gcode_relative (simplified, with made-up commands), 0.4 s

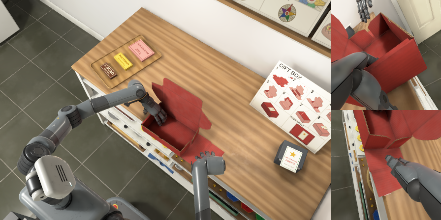R 512 -306 910, -24 -22 -95, 75 58 -32, 28, tips 59 103 74, 33 143 96, 6 153 101, -22 145 97. L 626 104 836, -1 -4 -100, -2 100 -4, 96, tips 16 11 122, 29 -104 124, 6 -105 124, -18 -104 121. Base. Camera 107 -406 2245, 37 30 -88, 59 -81 -3

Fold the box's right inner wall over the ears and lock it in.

T1 G91 G1 X-55.7 Y19.7 Z-20.1 A4.4 B-7.2 C-12.8 S27.9
T2 G91 G1 X-0.3 Y0.2 Z-0.4 A-0.2 B0.1 C0.3 S96.0
